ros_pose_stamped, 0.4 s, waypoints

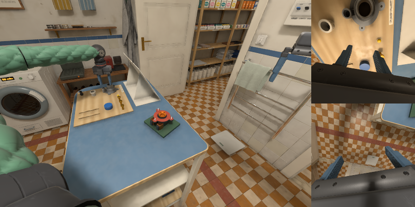R 598 -188 1214, 0 0 -100, 24 97 0, 110. L 697 706 976, -1 -1 -100, 42 -91 0, 56. Base. Head 26 36. Camera 139 42 1370, 73 35 -59, 44 -90 0
right_pose: {position: {x: 0.5982, y: -0.1876, z: 1.2144}, orientation: {x: -0.122, y: -0.993, z: 0.002, w: 0.002}}
right_gripper: {position: 0.1100}
left_pose: {position: {x: 0.6965, y: 0.7058, z: 0.9758}, orientation: {x: 0.977, y: 0.215, z: -0.007, w: 0.003}}
left_gripper: {position: 0.0559}
base: {forward: 0.0000, left: 0.0000, turn_left: 0.000}
head: {pan: 0.451, tilt: 0.621}

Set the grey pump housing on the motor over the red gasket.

right_pose: {position: {x: 0.5973, y: -0.1871, z: 1.2151}, orientation: {x: -0.122, y: -0.993, z: 0.003, w: 0.003}}
left_pose: {position: {x: 0.7704, y: 0.7588, z: 0.9530}, orientation: {x: 0.965, y: 0.262, z: -0.002, w: -0.004}}
base: {forward: -0.0001, left: 0.0001, turn_left: 0.001}
